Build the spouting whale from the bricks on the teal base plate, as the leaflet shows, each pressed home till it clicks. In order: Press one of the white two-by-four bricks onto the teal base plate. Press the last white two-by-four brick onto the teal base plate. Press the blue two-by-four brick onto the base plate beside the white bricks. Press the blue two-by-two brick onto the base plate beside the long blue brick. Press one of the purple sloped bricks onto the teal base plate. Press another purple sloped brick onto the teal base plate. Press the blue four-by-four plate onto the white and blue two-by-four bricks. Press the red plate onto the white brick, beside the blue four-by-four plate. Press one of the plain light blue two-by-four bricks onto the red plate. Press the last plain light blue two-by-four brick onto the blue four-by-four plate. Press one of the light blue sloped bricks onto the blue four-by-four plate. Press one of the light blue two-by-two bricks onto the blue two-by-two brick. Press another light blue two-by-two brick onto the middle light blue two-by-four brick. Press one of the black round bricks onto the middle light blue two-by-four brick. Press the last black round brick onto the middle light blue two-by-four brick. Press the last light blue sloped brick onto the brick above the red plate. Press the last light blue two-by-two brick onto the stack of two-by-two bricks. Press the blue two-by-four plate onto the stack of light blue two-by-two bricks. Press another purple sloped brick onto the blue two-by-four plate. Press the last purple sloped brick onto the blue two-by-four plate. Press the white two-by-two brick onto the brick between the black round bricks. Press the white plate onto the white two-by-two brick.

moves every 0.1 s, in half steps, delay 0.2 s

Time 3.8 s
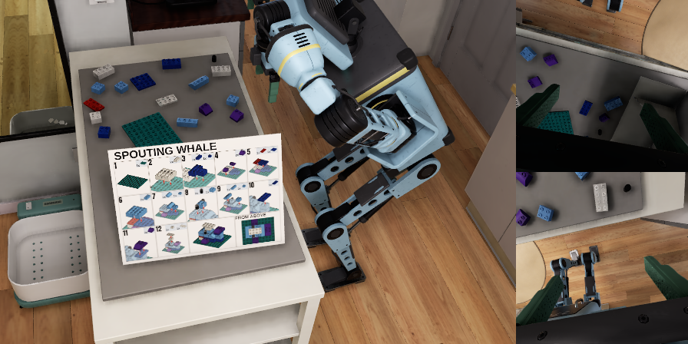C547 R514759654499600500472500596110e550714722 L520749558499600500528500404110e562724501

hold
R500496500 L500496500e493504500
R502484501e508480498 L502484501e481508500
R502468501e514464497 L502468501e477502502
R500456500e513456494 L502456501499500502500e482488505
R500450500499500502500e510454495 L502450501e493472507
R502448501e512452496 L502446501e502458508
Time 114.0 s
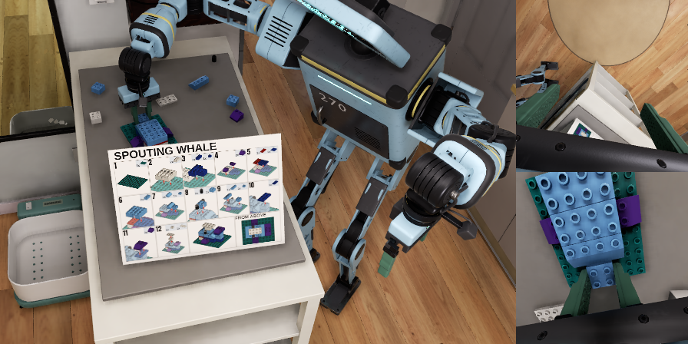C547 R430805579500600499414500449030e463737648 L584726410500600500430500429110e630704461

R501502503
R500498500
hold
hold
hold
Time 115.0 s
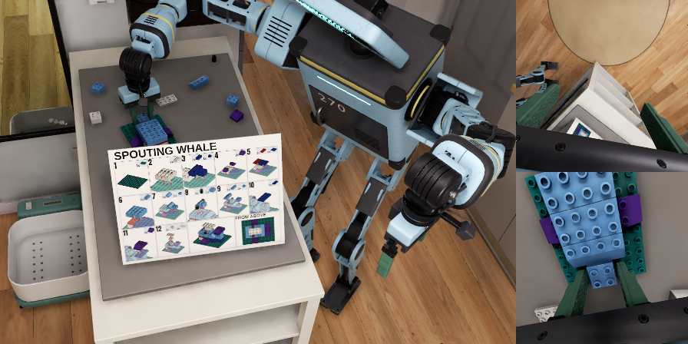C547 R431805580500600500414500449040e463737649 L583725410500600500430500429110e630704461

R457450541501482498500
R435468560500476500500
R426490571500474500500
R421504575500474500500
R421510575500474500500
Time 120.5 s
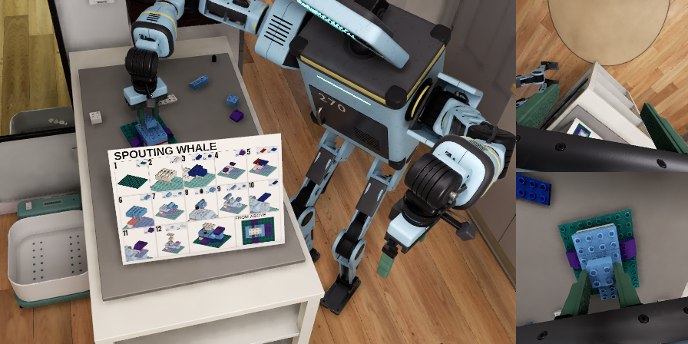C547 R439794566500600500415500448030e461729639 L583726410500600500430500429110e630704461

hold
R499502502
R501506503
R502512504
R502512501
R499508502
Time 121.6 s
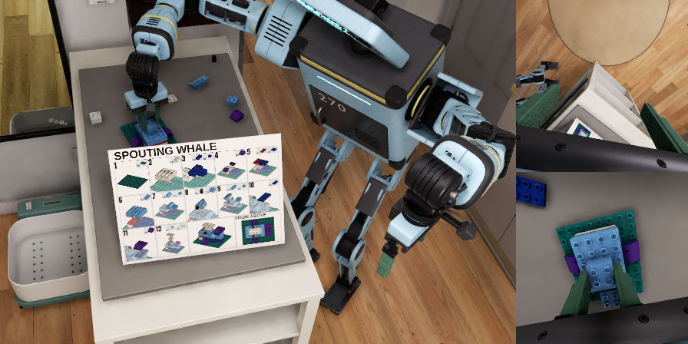C547 R438797566501600500414500449030e460730639 L583725410500600500430500429110e630704461

R503520499
R502534501500500500500
R502532501
hold
hold
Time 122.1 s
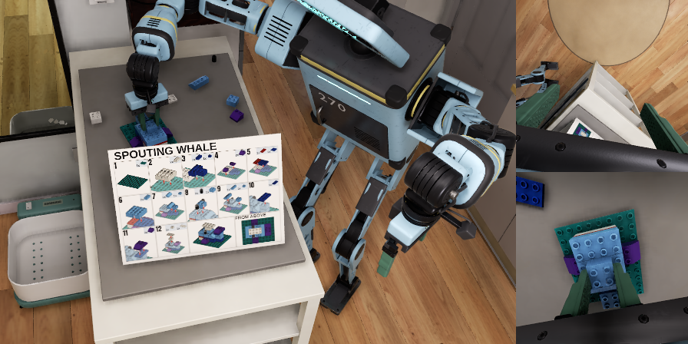C547 R438798566500600500414500449030e460730639 L584725410500600500430500429110e630704461

hold
R502516501
R502504501501500498510
R502500501
hold
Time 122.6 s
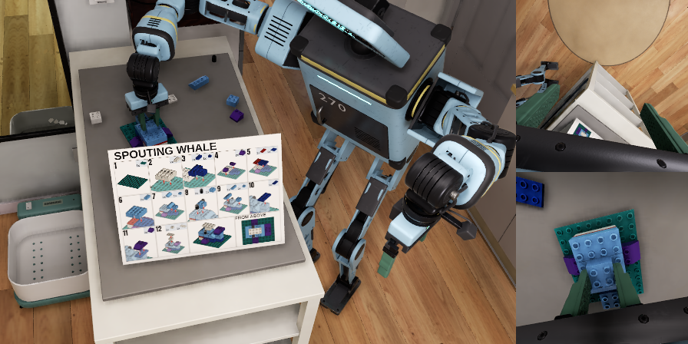C547 R439798566500600500414500449031e460730639 L584726410500600500430500428110e630704461

hold
R500498500
hold
hold
R502474497500502500500
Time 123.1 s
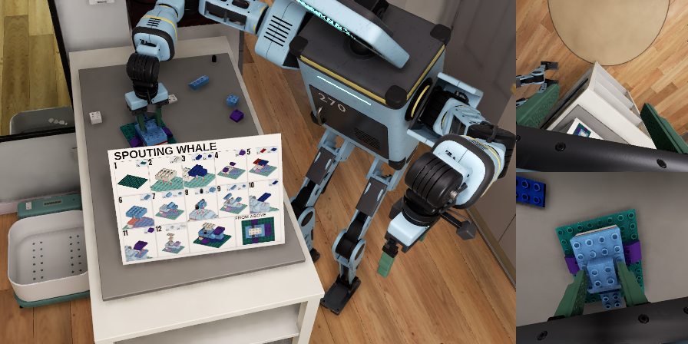C547 R439798566500600500414500449040e460730639 L583725410500600500430500429110e630704461

R507452485500506500487
R519456455500514500500e496476466
R532474425502520501500e490472434
R538496408502524501500e490470415
R540508402499524502500e493476407
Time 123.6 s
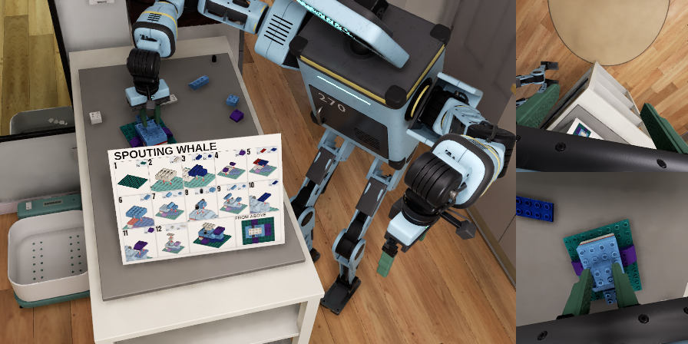C547 R441790560500600500410500456027e460727636 L583725410500600500430500429110e630704461

R542520406500524500500
R541526407500524500500
R535534416499524502500
R532540428497524501500
R521544452498524499500
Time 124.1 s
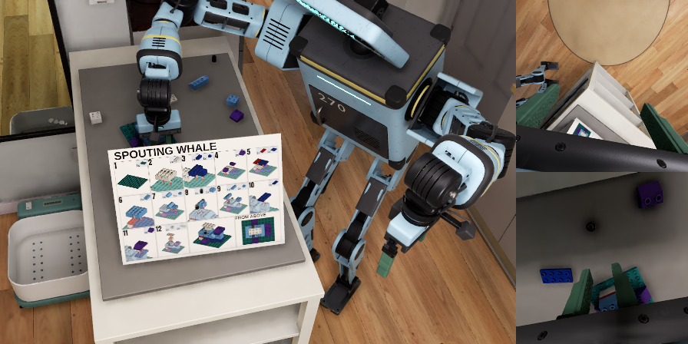C547 R452794534500600501403500477027e458721611 L583725410500600500430500429110e630704461

R512542474500522500500
R504526491500514500500
hold
hold
hold
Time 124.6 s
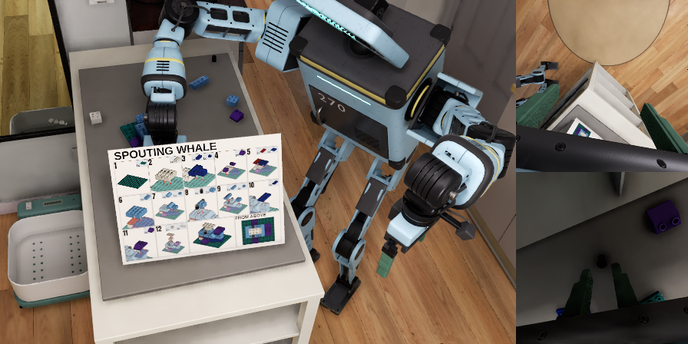C547 R456804525500600501400500495027e459723598 L583725410500600500430500429110e630704461

R499512502499506502500
R501526503499510502500
R501536503500508500500
R500536500
R500524500
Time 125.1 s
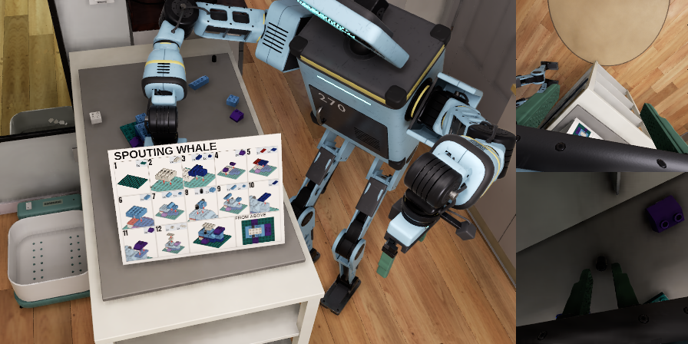C547 R456807525500600500400500499027e459724598 L583725410500600500430500429110e630704461

R500508500
hold
R499500502500500500473
hold
R500500500
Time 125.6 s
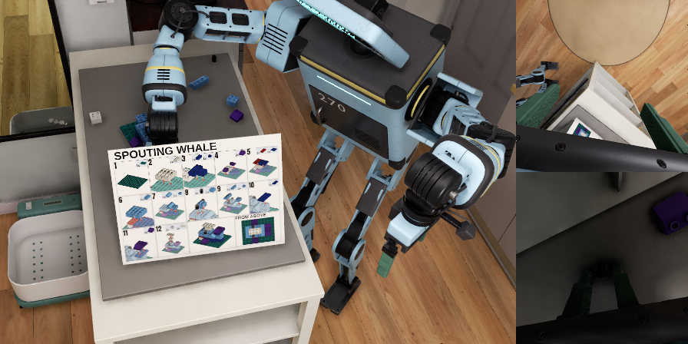C547 R456811525500600500400500500027e459726596 L583725410500600500430500429110e630704461

hold
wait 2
R500472500
R500446500500502500500
R496438500500516500500
R491446503500530500500e501484513
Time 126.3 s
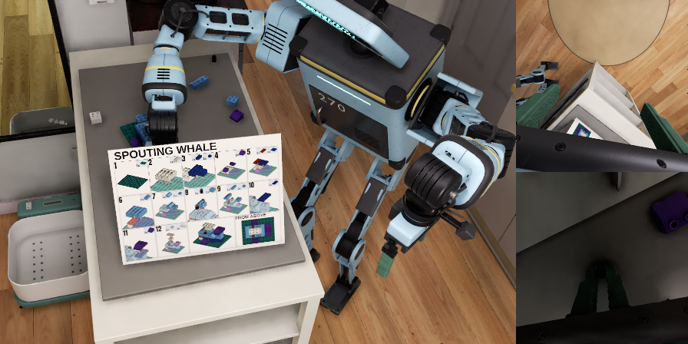C547 R456809525500600500400500500014e459725597 L583726410500600500430500429110e630704461

R481448504500536500500
R473452504500538500500
R465460506500538500500
R459466509500538500500
R456474510500538500500
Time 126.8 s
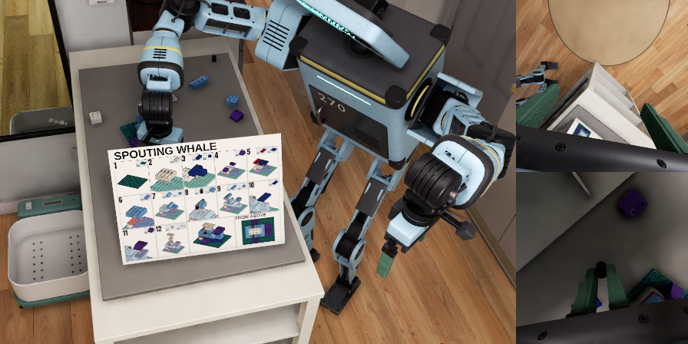C547 R452794526500600500403500525014e460720601 L583725410500600500430500429110e630704461

R459480509502534501500
R475490505500520500500
hold
hold
R500500500502500501500
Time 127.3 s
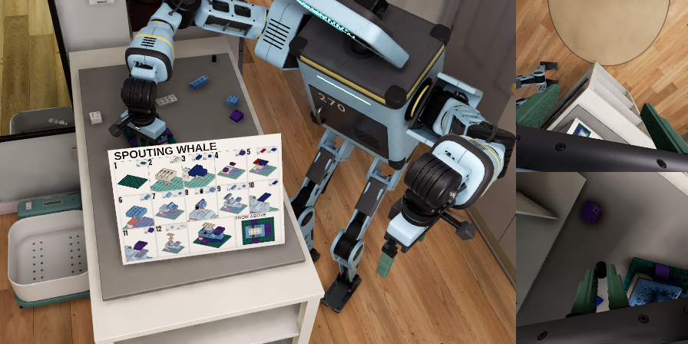C547 R442787528500600500415500553014e460718602 L583725410500600500430500429110e630704461

hold
R500500500500500500500
B501503494
B503509483
B506516471
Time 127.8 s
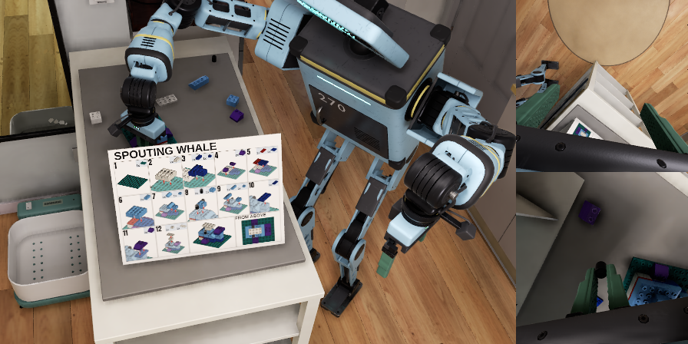C547 R442787528500600500415500553014e460718602 L583726410500600500430500429110e630704461

B509522460
B511527451
B512530444
B513532440
B514534437
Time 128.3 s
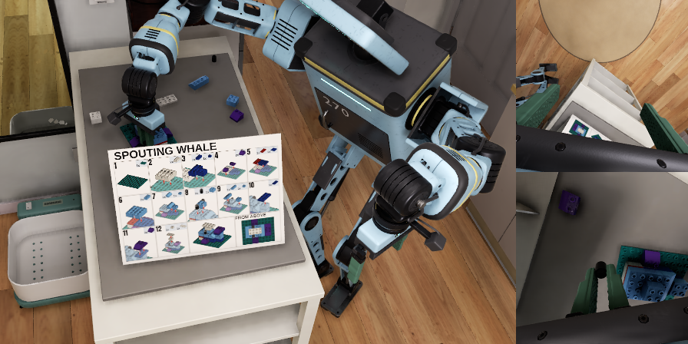C547 R441787539500600500422500563014e468718610 L567725404500600500422500437110e620704450

B514534438
B514532440
B513529444
B510525452
R499502502 B508521461
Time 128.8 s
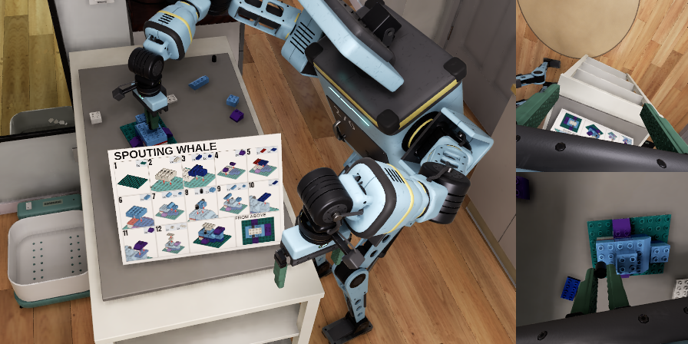C547 R443787560500600500440500580014e488718623 L532726398500600500409500459110e591704428

B506515472
B503509484
hold
hold
hold
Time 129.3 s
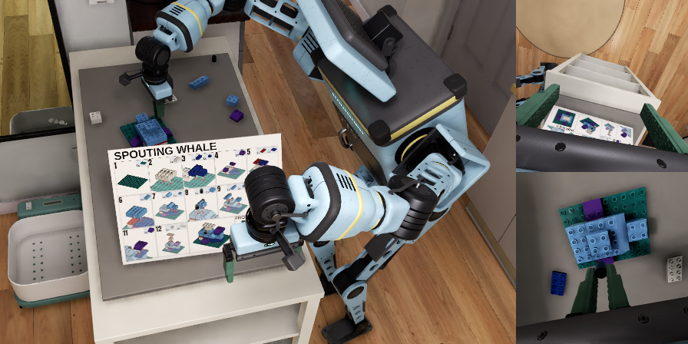C547 R445788569500600500450500586014e496718626 L515726398500600500405500469110e581704422

hold
hold
hold
hold
R503514495
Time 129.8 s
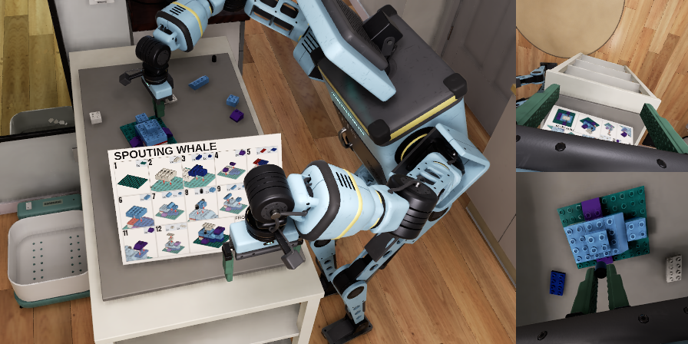C547 R445788569500600500450500586014e496718626 L516726399500600500405500469110e581704423

R505528489
R504526491
R499516497
R499516502
R500522500
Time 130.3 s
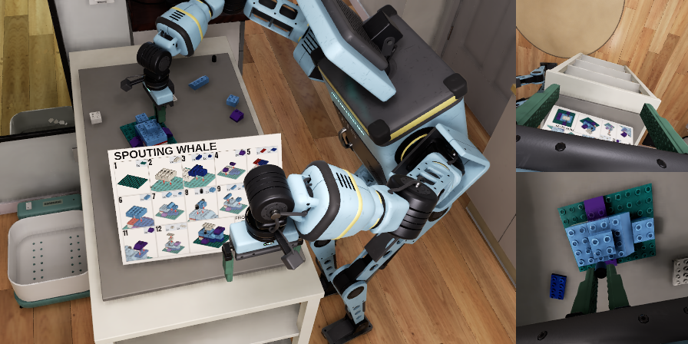C547 R446792567500600500450500586014e495719625 L516726399500600500405500469110e581704423

R498520499
R498512496
R498508496
R499506497
R500506500
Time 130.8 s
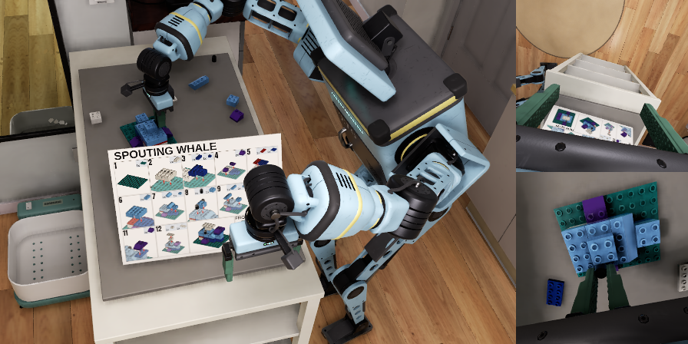C547 R446796567500600500450500586014e494721624 L516726399500600500405500469110e581704423

R500506500
R498504503
R497504505
R498510503
R500514500
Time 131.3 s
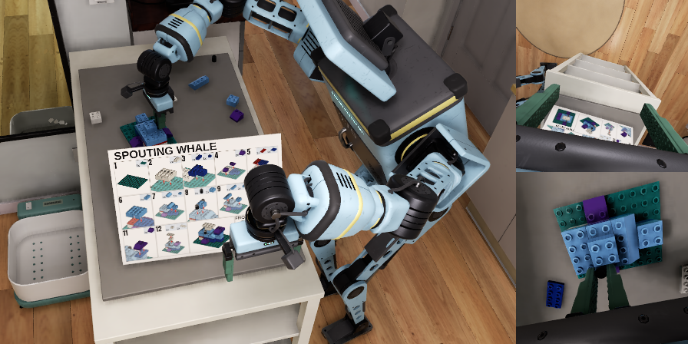C547 R446797567500600500450500586014e494721624 L516725399500600500405500469110e581704423

R501512498
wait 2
R500506500
R500502500500498500511
hold
R501500498
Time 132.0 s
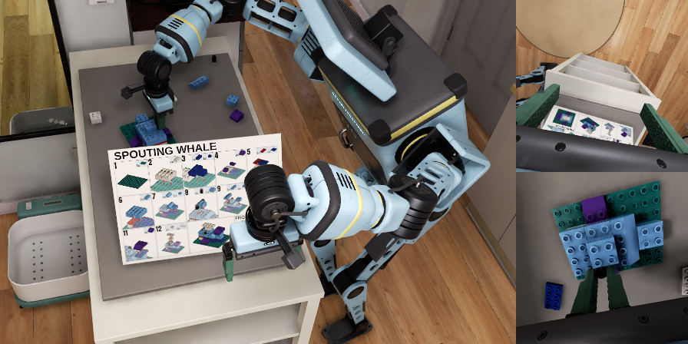C547 R445798567500600500450500586014e494722624 L516726399500600500405500469110e581704423

hold
hold
R500500500
hold
hold
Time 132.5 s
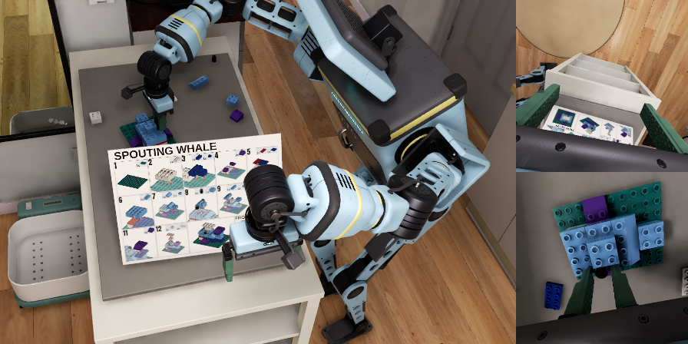C547 R446798567500600500449500586025e494722624 L516725399500600500405500469110e581704423

hold
R501474506
R505450515500498500503
R514450545498492499500
R524464577498488499500
R530484598500486500500
R534500603501484498500
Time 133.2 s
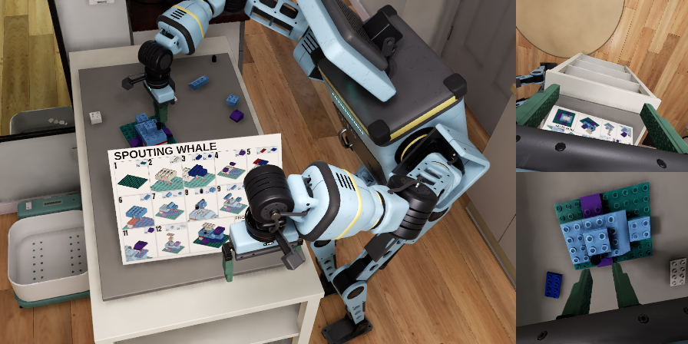C547 R447790571500600500447500585028e496719629 L516726399500600500405500469110e581704423

R534508603501484498500
R532508602500486500500
R532508602501486498500
R534510603501486498500
R534510603501486498500
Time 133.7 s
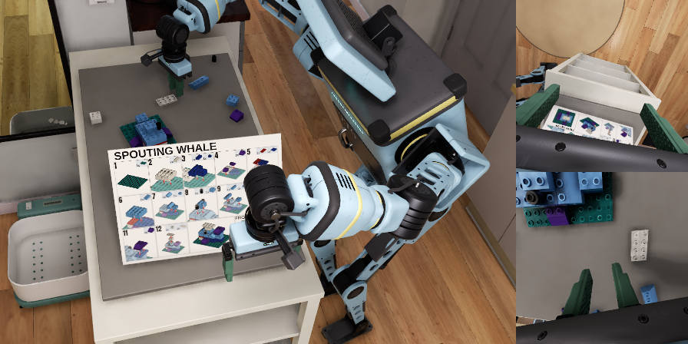C547 R456789599499600499435500576028e510723653 L516726399500600500405500469110e581704423

R534510603500486500500
R533510600500486500500
R532510602501486498500
R532508602501486498500
R533510604501486498500e565574525
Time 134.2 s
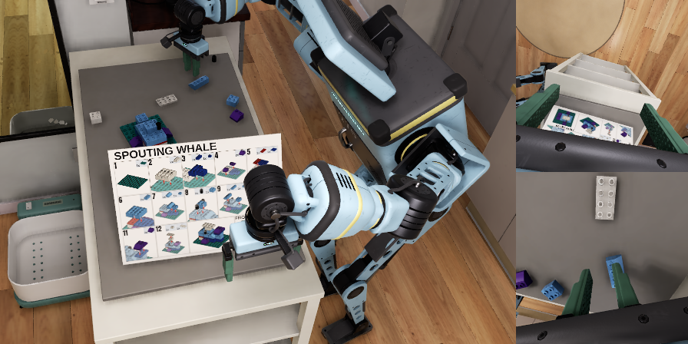C547 R465792627499600499426500567028e528740672 L516725399500600500405500469110e581704423

R534510605501484498500e562562519
R534512603503486499500
R531522596503486499500
R525530583501486498500e545528508
R517538559501486498500e535506508
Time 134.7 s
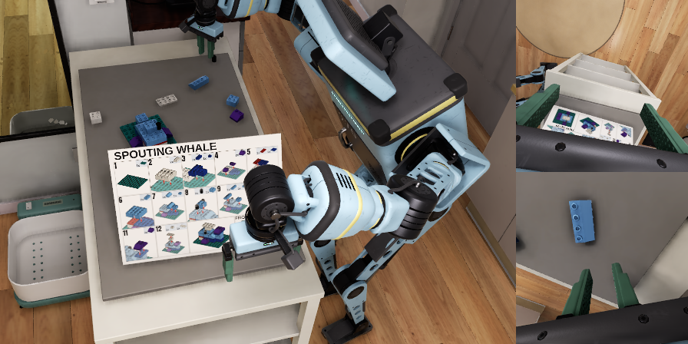C547 R474795654500600499417500556028e546760678 L516726399500600500405500469110e581704423

R510538533502486501500e525500506
R503524514
R501508506500498500500
R500500500
hold
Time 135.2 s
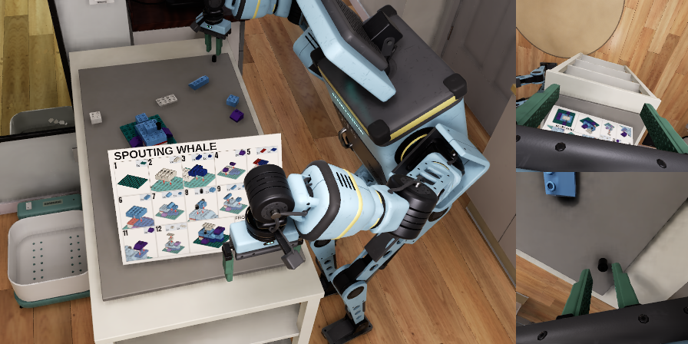C547 R478803667500600500411500546028e554764679 L516725399500600500405500469110e581704423

hold
hold
R498516499
R498532499
R500536500
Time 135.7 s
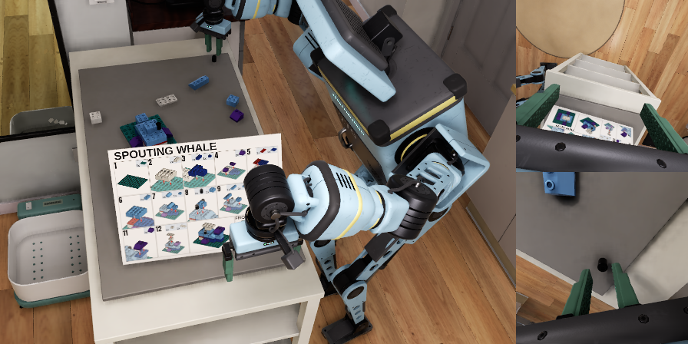C547 R478804667500600500411500546028e554764679 L516725399500600500405500469110e581704423

R500528500
R500514500
hold
hold
R500500500500500500472
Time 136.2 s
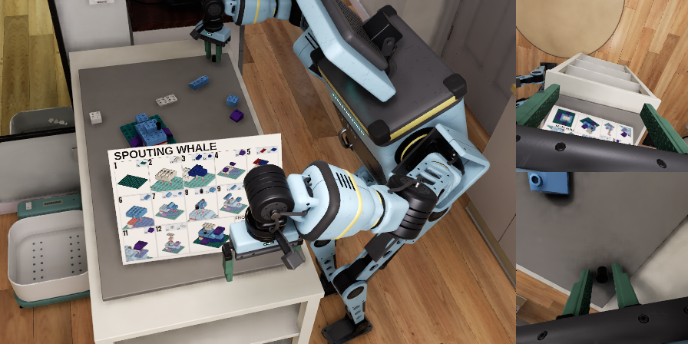C547 R478811667500600500411500546028e555765679 L516725399500600500405500469110e581704423

hold
hold
hold
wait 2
R500474500
R499446497
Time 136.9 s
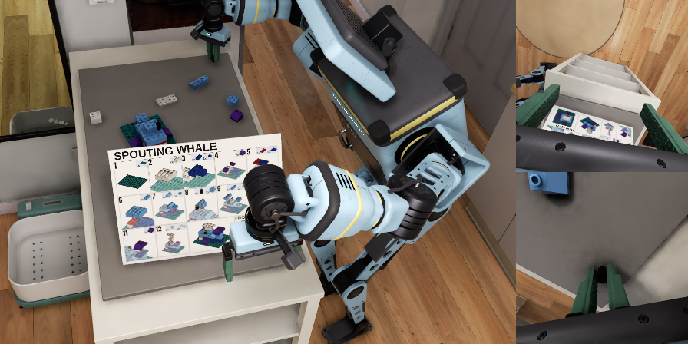C547 R478811667500600500411500546014e555765679 L516725399500600500405500469110e581704423

R492424483500504500500
R486416467501510498500
R475428443501514498500
R467448422500514500500
R461470408500512500500
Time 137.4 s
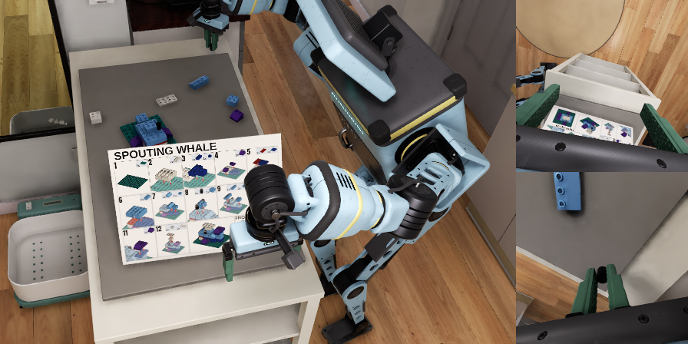C547 R476794662500600500413500550014e550762679 L516725399500600500405500469110e581704423

R459484405500512500500
R459492402499514502500
R459496402499514502500
R459496402499512502500
R458496404499512502500
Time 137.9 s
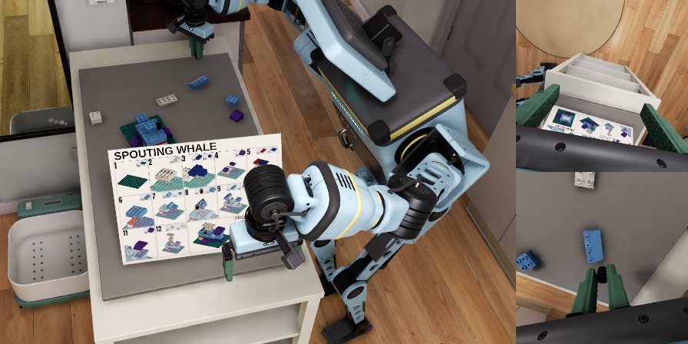C547 R466788637500600501420500561014e534747675 L516725399500600500405500469110e581704423

R459496402499514502500e435444446
R459496402499514502500
R460496400499512502500
R459494402499512502500
R458494404500512500500
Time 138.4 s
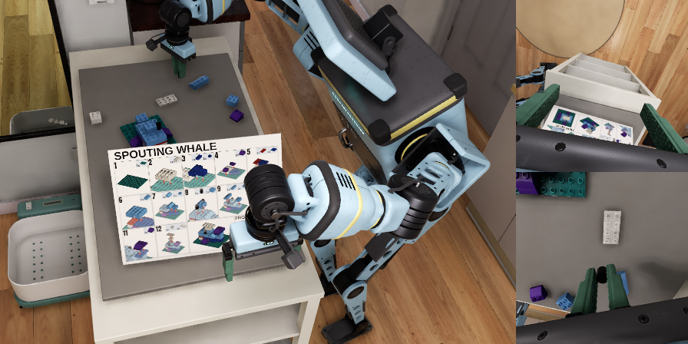C547 R453786608500600500429500571014e513727658 L516726399500600500405500469110e581704423

R459496402500512500500
R460496403499512502500
R460494403499514502500
R459494402499514502500
R461498406500512500500
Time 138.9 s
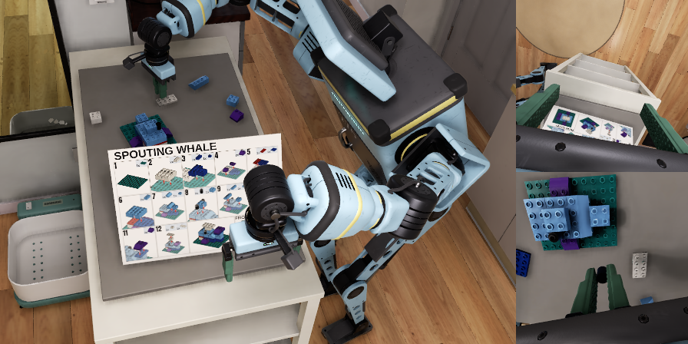C547 R443785584500600500437500578014e501721639 L516726399500600500405500469110e581704423

R464504412500512500500
R470512426499512502500
R481522452499512502500
R491528477499508502500
R496520495
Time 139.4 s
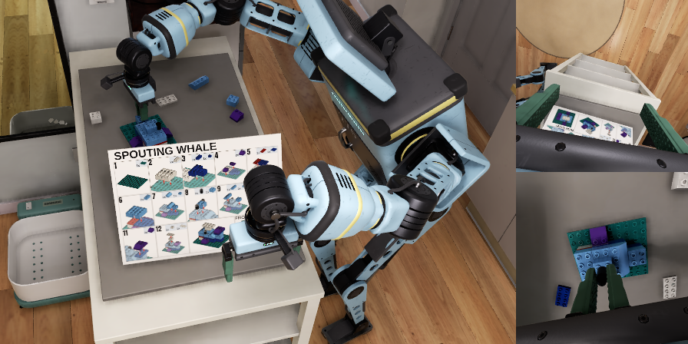C547 R434787561501600500447500585014e491721614 L516726399500600500405500469110e581704423

hold
hold
hold
R501508498
R499516497
R499524497
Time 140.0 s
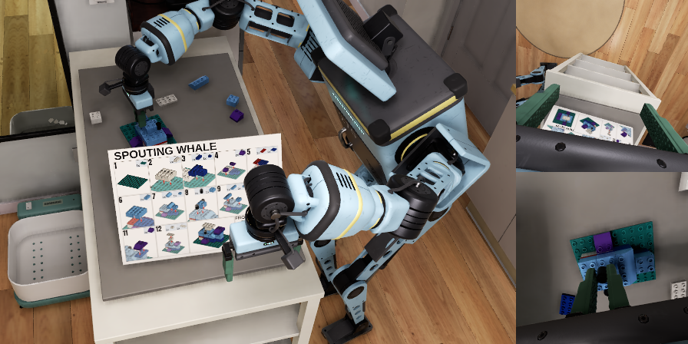C547 R433790560500600500449500586014e490723611 L516725399500600500405500469110e581704423

R500528500
R503522502
R504512505e496510507
R501508503
R499508502
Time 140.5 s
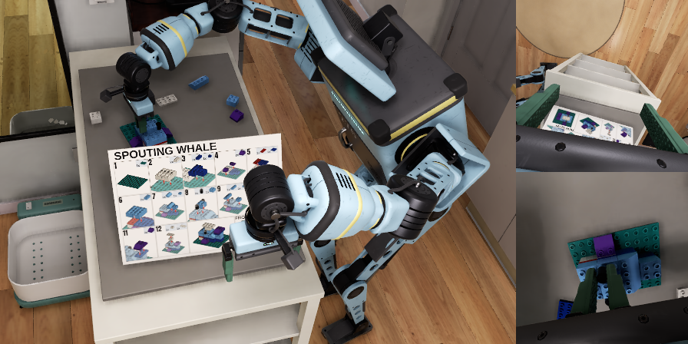C547 R433796560500600500449500586014e490725610 L516726399500600500405500469110e581704423

R500506500
R501504498
R502506497
R503506495501500498500
R502512497
R500516500
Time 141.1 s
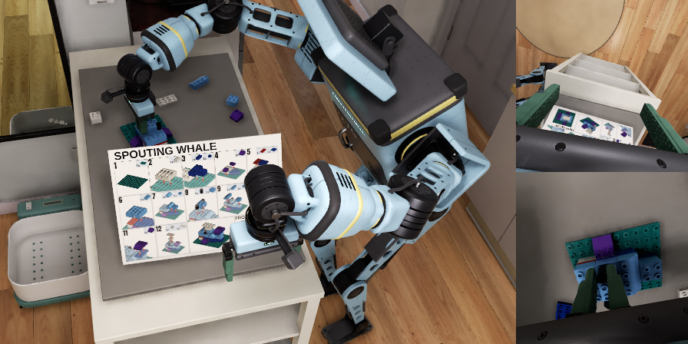C547 R433797560500600500449500586014e490727611 L516725399500600500405500469110e581704423

hold
hold
hold
R500506500
R500502500500500500511
R500500500
